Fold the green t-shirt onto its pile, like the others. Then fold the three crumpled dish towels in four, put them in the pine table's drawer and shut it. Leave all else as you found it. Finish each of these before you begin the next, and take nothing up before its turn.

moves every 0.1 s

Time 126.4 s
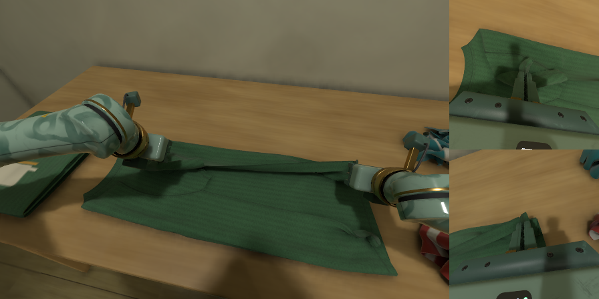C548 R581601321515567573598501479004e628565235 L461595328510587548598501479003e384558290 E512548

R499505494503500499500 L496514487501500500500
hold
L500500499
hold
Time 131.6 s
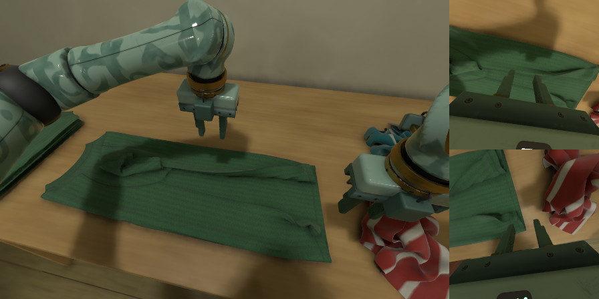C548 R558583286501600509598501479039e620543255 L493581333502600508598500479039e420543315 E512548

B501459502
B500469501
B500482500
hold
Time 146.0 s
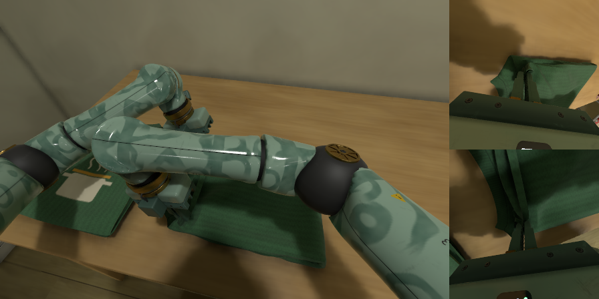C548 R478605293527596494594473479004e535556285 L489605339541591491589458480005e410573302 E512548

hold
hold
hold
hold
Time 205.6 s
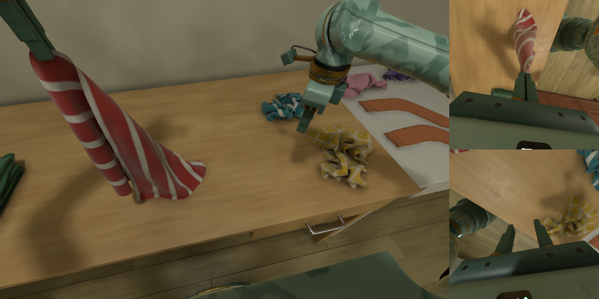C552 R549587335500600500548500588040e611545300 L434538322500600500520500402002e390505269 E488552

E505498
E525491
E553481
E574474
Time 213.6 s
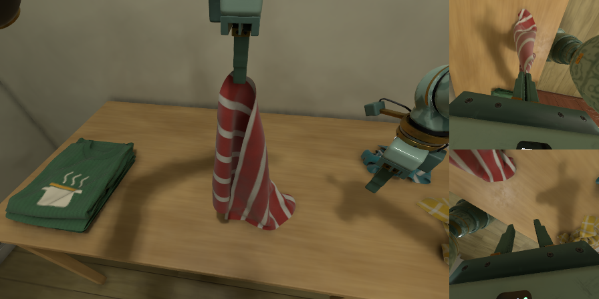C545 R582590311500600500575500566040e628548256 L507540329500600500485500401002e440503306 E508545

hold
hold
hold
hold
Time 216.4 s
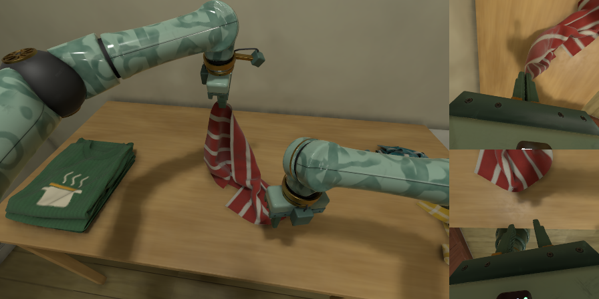C545 R535615300500600500599500511037e605560280 L500578369504595530486531406002e436534315 E508545

hold
hold
hold
R491506509500508500500
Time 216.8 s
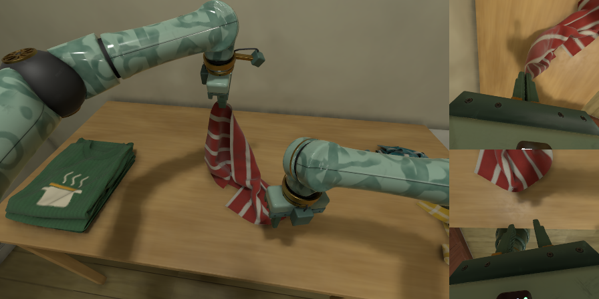C545 R535615300500600500599500510037e605560280 L500577369504595530486531406002e436534315 E508545

R482513518500515499500
R477516522500518499500
R476516523500519499500
R477516523501519500500
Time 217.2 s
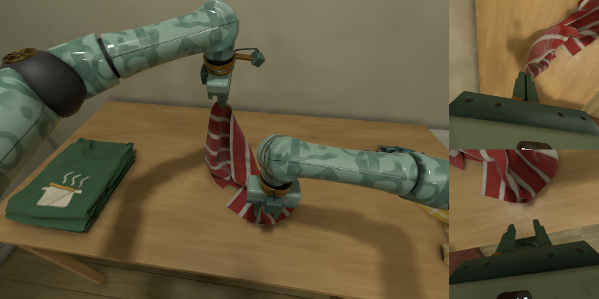C545 R525622310502600499599498484037e594562286 L500578369504595530486531406002e436534315 E508545

R477516522501519500500
R477517522500519500500e470512508
R477518522500519499500
R478518521501518499500
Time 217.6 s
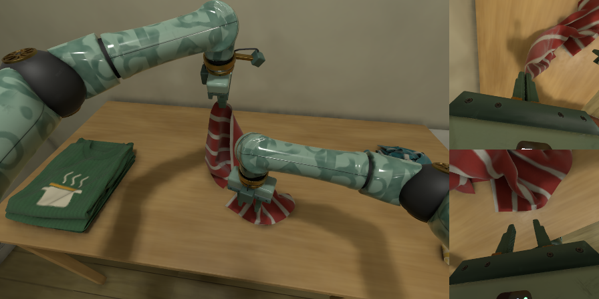C545 R516630320503600498590497457037e581567290 L500578369504595530486531406002e436534315 E508545

R479518520501517500500
R482518518501515500500
R485517516500513500500
R487517513500511500500
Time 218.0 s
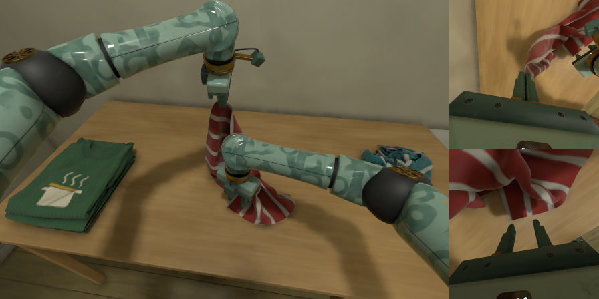C545 R509637327503600497579496439037e569570291 L500578369504595530486531406002e436534315 E508545

R490516511501508500500
R493516508501505500500
R496516505501503500500
R498515503
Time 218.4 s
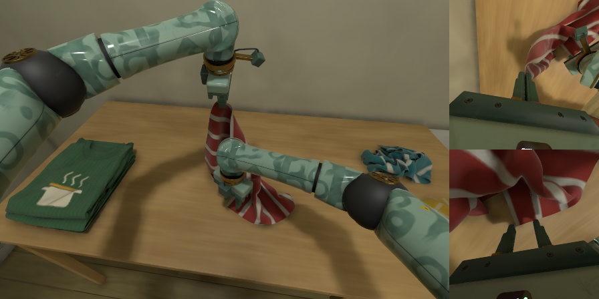C545 R506644331503600497575496434037e562573290 L500578369504595530486531406002e436534315 E508545

R500514502
R500513501
R501512501
R500512501
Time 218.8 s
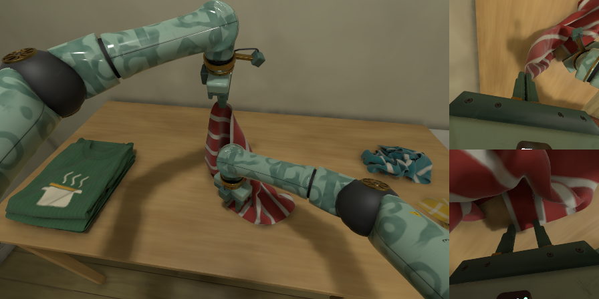C545 R506650331503600497575496434037e560576289 L500578369504595530486531406002e436534315 E508545

R500511500
R500506500
R501503499500501500497
hold
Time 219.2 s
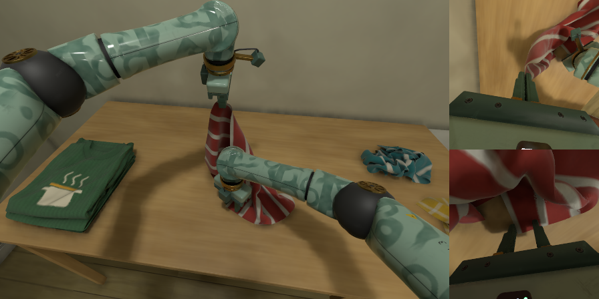C545 R506652332503600498574497433034e558577289 L500578369504595530486531406002e436534315 E508545

hold
hold
hold
R502503498500500500493
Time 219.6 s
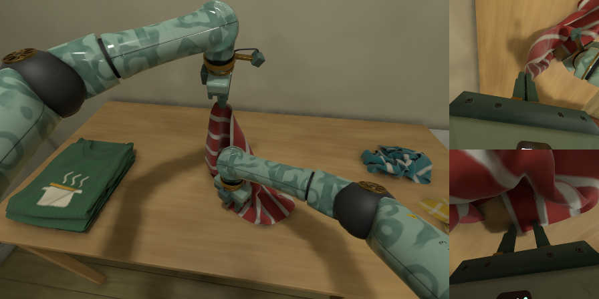C545 R506652332502600498574497433027e559577289 L500578369504595530486531406002e436534315 E508545

R503503497500500500490
R505503496499500499490
R505502495499500499490
R506502495499500499492
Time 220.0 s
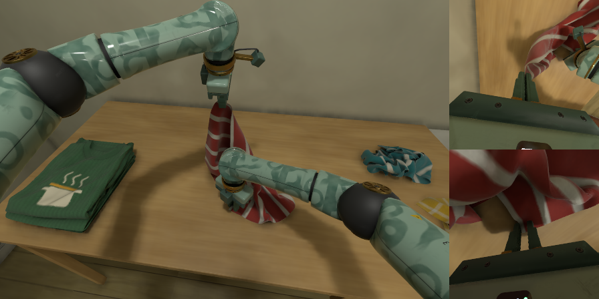C545 R507652330502600498574497433009e561577288 L500578369504595530486531406002e436534315 E508545

R505502496500500500493
R505502496
R504502496500500500495
R503502497499500499500
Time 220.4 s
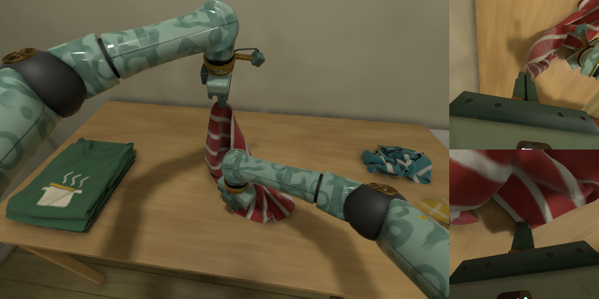C545 R509652329502600498574497433000e563578288 L500577369504595530486531406002e436534315 E508545

R502502498
hold
hold
hold
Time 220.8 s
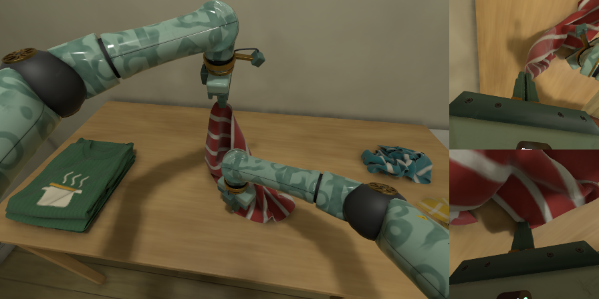C545 R509652329503600498574497433000e563578288 L500578369504595530486531406002e436534315 E508545

R501499499501500501500
R501496499502500502500
R500493500
R500492500501500501510
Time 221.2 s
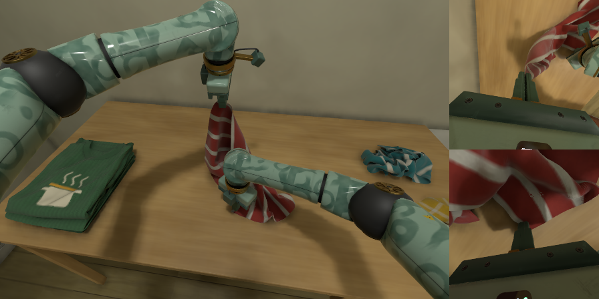C545 R509650329501600500575499433000e565577288 L500578369504595530486531406002e436534315 E508545

R500494499500500501508
R502495498500500501516
R503495497500500500500
R504495496500500500522
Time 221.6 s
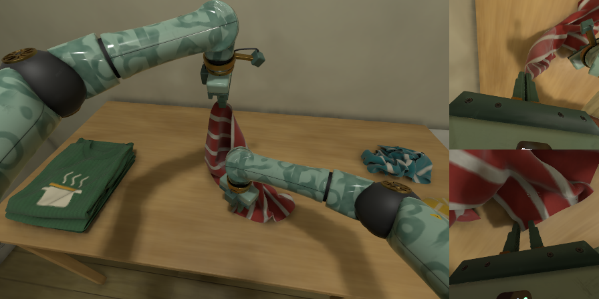C545 R510648328500600500575500433033e568577288 L500578369504595530486531406002e436534315 E508545

R505496495
R506497495
hold
R501499498
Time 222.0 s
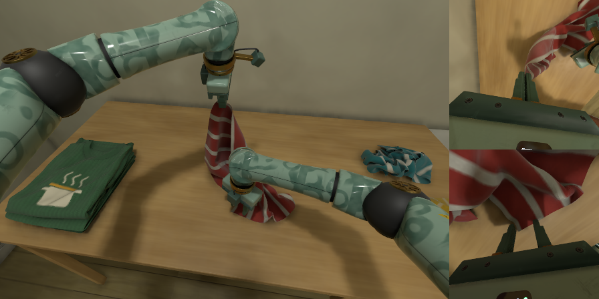C545 R511647327500600500575500433036e571576288 L500578369504595530486531406002e436534315 E508545

hold
hold
R500500501500494500500
R499501502500488500500
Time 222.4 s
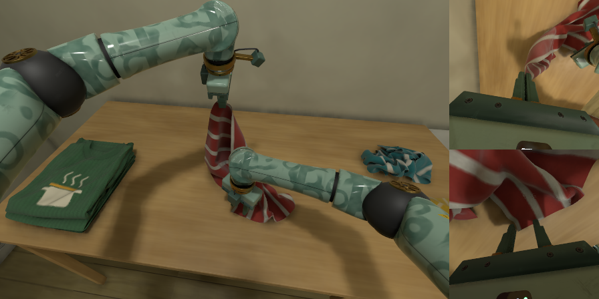C545 R511647327500600500578500438036e571576288 L500578369504595530486531406002e436534315 E508545

R499502501500486500500
R499502501501487500500
R500502501501489500500
R500503501500491500500
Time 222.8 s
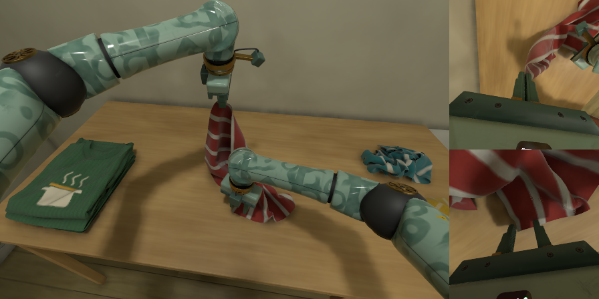C545 R511648327500600500587500452036e570577288 L500578369504595530486531406002e436534315 E508545

R500503500500495500500
R500503500500497500500
R500504499
R499506499
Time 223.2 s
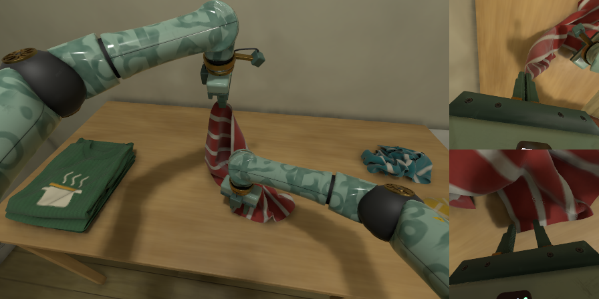C545 R511650328500600500590500457036e569578287 L500578369504595530486531406002e436534315 E508545

R500507499
R500506499
R500503500
hold
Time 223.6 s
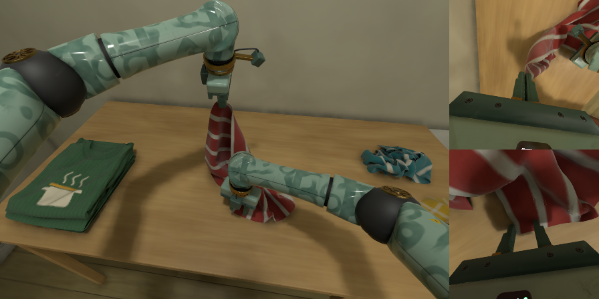C545 R511652328500600500590500457036e568579287 L500577369504595530486531406002e436534315 E508545

hold
hold
R501502499500500500493
R502502499500500500490
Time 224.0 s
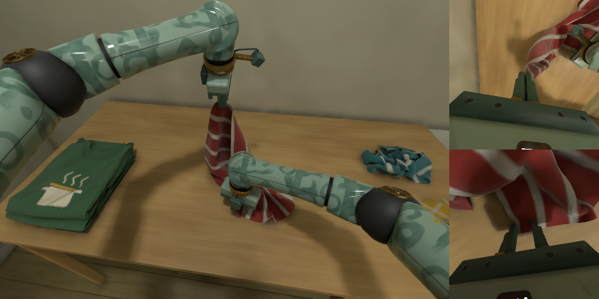C545 R511652328500600500590500457029e569579287 L500578369504595530486531406002e436534315 E508545

R503502498500500500492
R503502498500500500490
R504502498
R504502498500500500492
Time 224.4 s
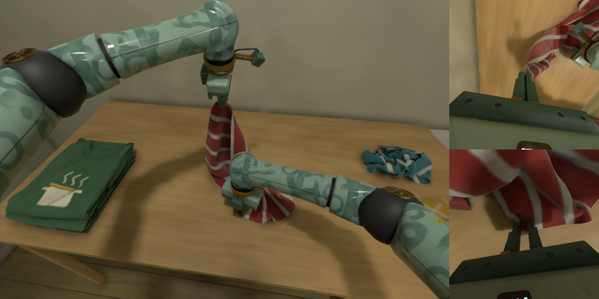C545 R512652327500600500590500457007e570579287 L500578369504595530486531406002e436534315 E508545

R504502498
R504502498500500500495
R504502498
R504502498
